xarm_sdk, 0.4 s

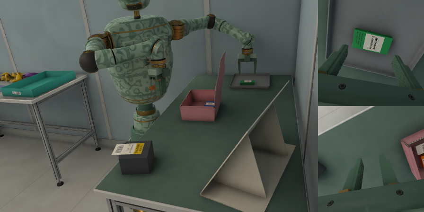R 423 -102 191, 0 -1 -100, -44 90 -1, 30. L 273 622 86, 0 0 -100, 74 67 0, 82. Base. Camera 1439 -661 595, -82 43 -38, 50 86 -12
right.set_servo_cartesian([423.4, -102.1, 191.1, -179.3, -0.2, -154.2])
right.set_gripper_position(229)
left.set_servo_cartesian([273.3, 622.0, 85.5, -180.0, 0.2, 132.3])
left.set_gripper_position(634)
base.move(0.0, 0.0, 0.0)

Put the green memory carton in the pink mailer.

right.set_servo_cartesian([423.5, -102.0, 191.0, -179.3, -0.2, -154.2])
left.set_servo_cartesian([271.0, 628.3, 33.8, -179.9, 0.1, 132.3])
left.set_gripper_position(796)
